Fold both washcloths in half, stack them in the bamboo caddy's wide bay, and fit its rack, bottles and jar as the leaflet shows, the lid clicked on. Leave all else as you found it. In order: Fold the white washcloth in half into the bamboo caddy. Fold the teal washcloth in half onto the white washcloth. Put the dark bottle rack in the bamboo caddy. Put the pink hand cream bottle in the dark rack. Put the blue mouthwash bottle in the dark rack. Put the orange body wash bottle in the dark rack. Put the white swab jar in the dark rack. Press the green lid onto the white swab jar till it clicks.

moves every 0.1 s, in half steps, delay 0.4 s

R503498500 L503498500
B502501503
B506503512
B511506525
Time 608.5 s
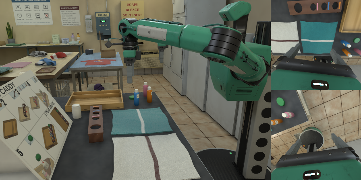C518 R543562596500600500506500600110e583520679 L495561469500600500505500600110e570519416

B516510538
B522513550
B526516559
B529518567
B531519572
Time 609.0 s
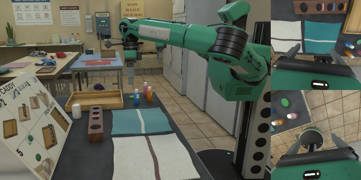C518 R537562589500600500501500600110e576520676 L496561460500600500500500600110e572519412

B533521577
R503498500 B534522580
B534521578
B533520576
B530522572
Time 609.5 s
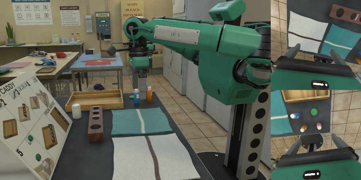C518 R515562551500600500478500597110e535520646 L505561416500600500477500597110e589519389

B528521565
B526518553
B521513542
B514506532
B507501519
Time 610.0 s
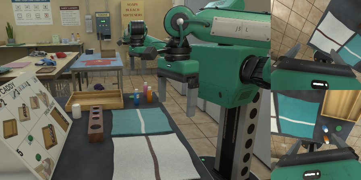C518 R502561504500600499452501588110e494519596 L530559371500600499451501587110e619519365

hold
hold
hold
hold
hold
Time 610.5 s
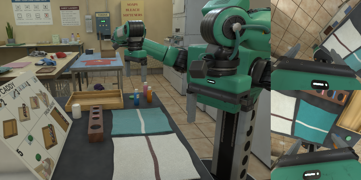C518 R500561478500600500442500581110e479519565 L544560350500600499441500581110e635520355

hold
hold
R483508480500504500497 L513510510500504500497
R466516460500506500491 L525518523500508500491
R450526436500510500500 L535528538500510500500
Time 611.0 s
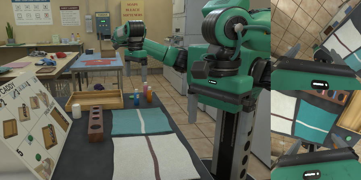C518 R501561478500600500442500581110e478519564 L544560350500600499441500580110e635520355

R442530419500514500493e493508459 L540532554501514499493
R439534408500516500500e494506446 L540536565501516499500
R442534403501516501492 L534538571501516499492
R452536398500518500500 L524538572501518501500
R460538395499518501493 L516540575503518500493e500492503
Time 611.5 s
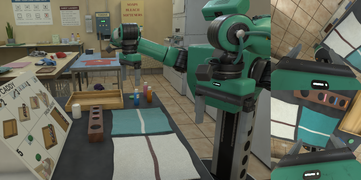C518 R493565469500600499446500584094e477521558 L550564357500600499446501584094e640522354

R470540391499518501500 L504542578501518499500
R479542388499520501491 L493544581501520499491
R489544387499520501500 L482548578501520499500
R500548390501520501491e523516418 L472552576503520500491
R513554397501522501500e525518424 L461556571501522501500
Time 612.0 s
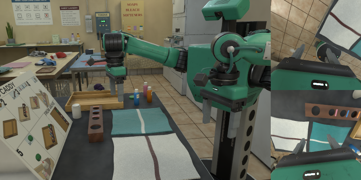C518 R480573444500600500460500592079e477524536 L556573377500600499460500591079e647525353

R522562401499522501492e525524429 L449564565500522500492
R528572412499520501500 L441574554501520499500e400498519
R532580425499520501497 L438582545503520500497
R528586446499516501500 L451586527501516501500
R521586465499510501500 L466586514501510501500
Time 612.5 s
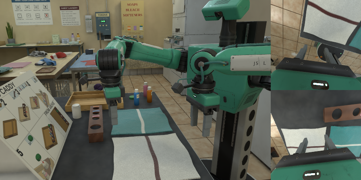C518 R480585416500600501478499598053e483530508 L550586397500600499478501598053e634525354

R510568482 L483570503
R504550493500502500500 L493550499
R500526497 L499526496
hold
R499504496 L500504497
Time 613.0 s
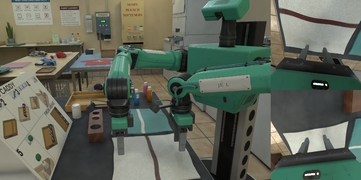C518 R487605402500600500491500600050e490541492 L537607406501600500491500600050e614531356

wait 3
R499506496 L499504496
R497508492 L499506496
L499506496
hold
hold
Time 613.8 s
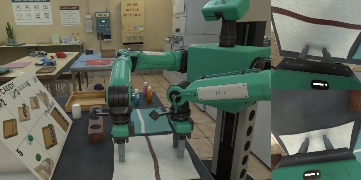C518 R487609402500600500492500600050e490544491 L537611406500600500491500600050e613535356

hold
R497508497 L497506497
R494514500 L496514499
R493518501 L494516500
L497514500
R494514500
